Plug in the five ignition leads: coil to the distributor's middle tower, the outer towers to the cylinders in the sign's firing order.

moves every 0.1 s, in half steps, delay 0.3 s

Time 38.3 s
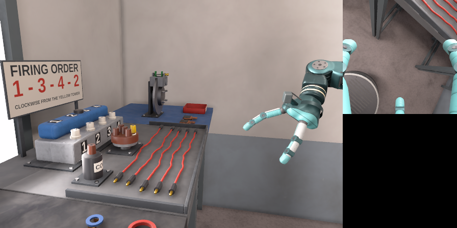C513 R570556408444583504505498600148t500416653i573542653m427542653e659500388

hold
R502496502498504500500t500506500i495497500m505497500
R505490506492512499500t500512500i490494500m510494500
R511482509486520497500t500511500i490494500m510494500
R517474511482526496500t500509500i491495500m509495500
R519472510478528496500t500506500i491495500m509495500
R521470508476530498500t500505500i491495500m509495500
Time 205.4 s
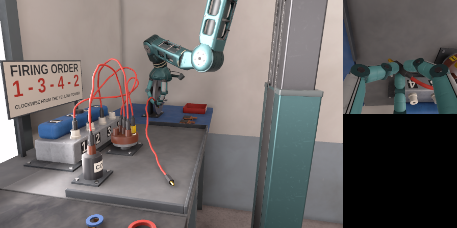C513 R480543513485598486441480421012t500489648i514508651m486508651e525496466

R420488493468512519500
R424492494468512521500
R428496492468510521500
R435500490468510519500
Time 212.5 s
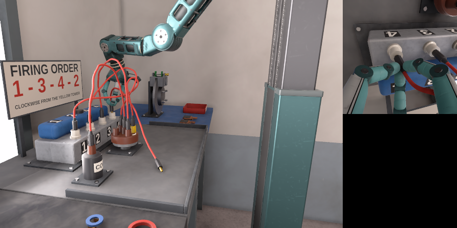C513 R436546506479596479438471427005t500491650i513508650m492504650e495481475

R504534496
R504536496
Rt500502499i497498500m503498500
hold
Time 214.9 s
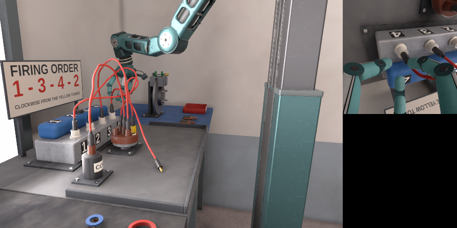C513 R445541512472592473436461434032t500476653i521512652m479512652e505486477

R596548458488554501500
R597552450488554499500
R593554440490552499500
R586554429490550497500
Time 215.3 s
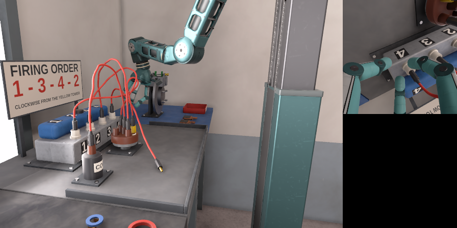C513 R462548507463590477419456462032t500475653i521512652m479512652e522495468

R577552418490550495500
R566546411491552493500
R556540406489554493500
R544530407485556491500
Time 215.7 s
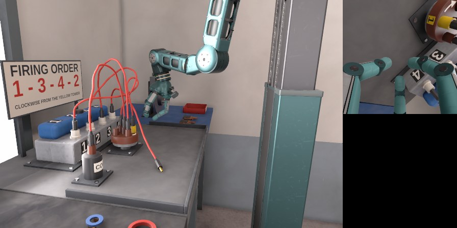C513 R481559494456589486410456498032t500475653i521512652m479512652e540500453

R532522410483556489500
R519514413481554486500
R511508415479552484500
R505500416477550482500
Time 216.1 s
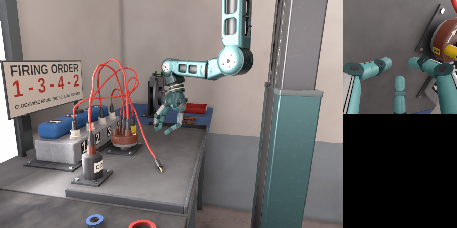C513 R492566474458591496415463537032t500475653i521512652m479512652e554499442

R499494416476550480500
R495490415474550480500
R493486419474548478500
R488484431474546476500
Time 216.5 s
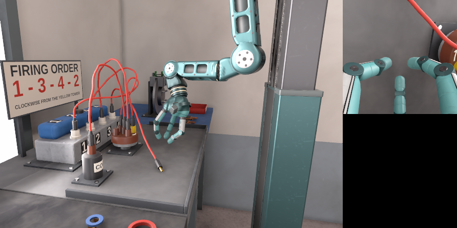C513 R495568456469595497432480571032t500475653i521512652m479512652e560498442

R485484445472544476500
R481486462468542471500
R478486476466536469500
R477486490466526471500
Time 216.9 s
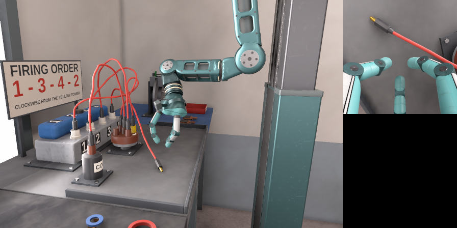C513 R495565440483598488460504591032t500475653i521512652m479512652e559498445

R478490498470518475500
R484500501477510482500
R490508499485504489500
R496506498492502495500
